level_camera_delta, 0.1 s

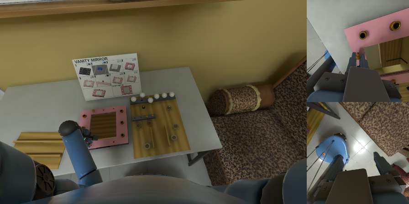R 511 767 -92, 0 100 0, 90 0 -44, 94. L -373 812 239, 0 100 0, 31 0 95, 14. Base. Camera 884, 0 84 54, 100 0 0

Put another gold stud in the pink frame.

R500500500 L500508500500499500486 B500500500
